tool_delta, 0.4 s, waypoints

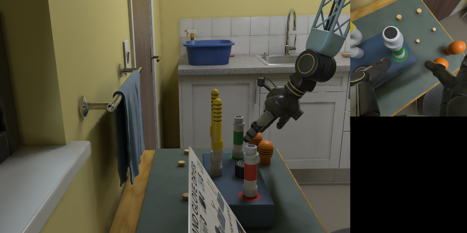R 249 401 1124, -48 80 36, 59 0 81, 77, tips 0 -52 176, 30 122 159, 0 48 178, -30 121 160. Camera 577, -1 29 96, 100 3 0

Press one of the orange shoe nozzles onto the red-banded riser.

R479606531481457537505t500499500i500501499m500503500r500503497
